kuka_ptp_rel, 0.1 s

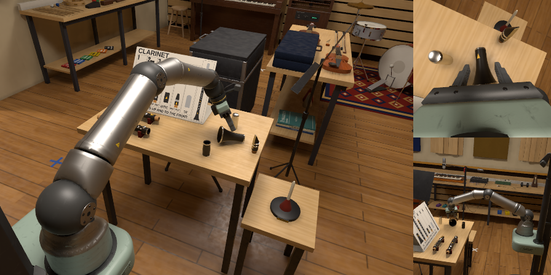R joints -3 61 -16 55 -17 57 66, 755 -149 825, 12 -47 -87, -88 -45 13, 58. Torso joints 432. Base. Camera -228 -403 1467, 77 28 -58, 38 -92 6

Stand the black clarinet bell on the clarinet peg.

PTP_REL {A1 0.50, A2 0.28, A3 0.42, A4 -0.50, A5 0.28, A6 0.07, A7 -1.03}
GRIP(60.6)
